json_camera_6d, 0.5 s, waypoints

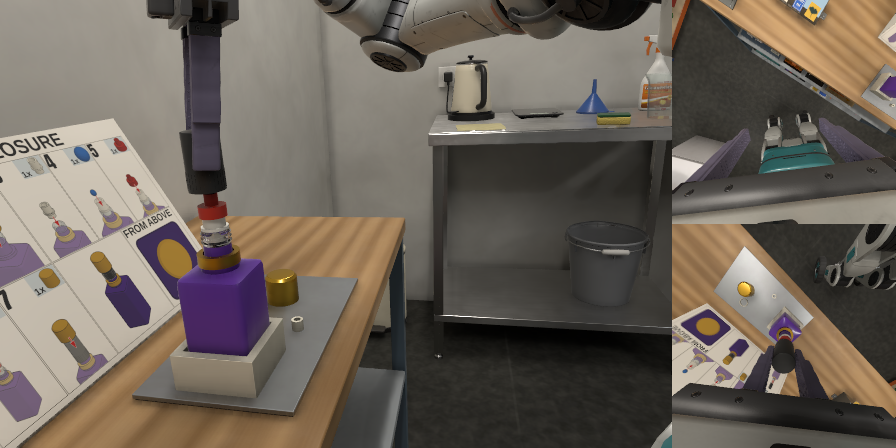R -130 -68 497, -4 97 26, 37 26 -89, 37. L 80 -78 39, 6 95 30, -44 -24 86, 128. Base. Camera 326, -6 -95 -30
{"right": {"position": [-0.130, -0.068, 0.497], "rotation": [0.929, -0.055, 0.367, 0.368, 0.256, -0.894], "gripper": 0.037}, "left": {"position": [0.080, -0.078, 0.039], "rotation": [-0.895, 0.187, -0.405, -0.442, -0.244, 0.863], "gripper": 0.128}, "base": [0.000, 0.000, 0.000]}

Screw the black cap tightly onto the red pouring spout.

{"right": {"position": [-0.129, -0.057, 0.500], "rotation": [0.929, -0.053, 0.365, 0.366, 0.257, -0.894], "gripper": 0.031}, "left": {"position": [0.080, -0.078, 0.039], "rotation": [-0.895, 0.187, -0.405, -0.442, -0.244, 0.863], "gripper": 0.128}, "base": [0.000, 0.000, 0.000]}
